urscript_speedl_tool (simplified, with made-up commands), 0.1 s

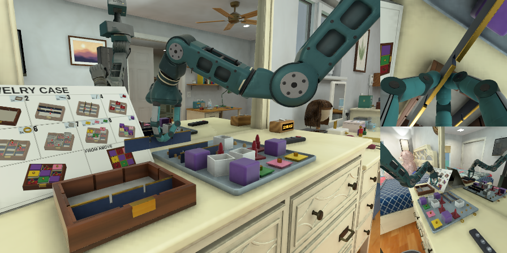R -82 121 597, -9 100 -2, 63 4 -78, 1, tips 0 -13 152, 6 3 151, -6 3 150. Base. Camera 238, 0 15 99, 100 2 0

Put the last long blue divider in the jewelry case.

speedl(in_tool([-0.243, 0.097, 0.028, 0.11, -0.04, 0.01]), a=5)
rq_move(250)
set_thumb([0.000, 0.000, 0.000])
set_index([0.000, 0.000, 0.000])
set_middle([0.000, 0.000, 0.000])
set_base([0.000, 0.000, 0.00])
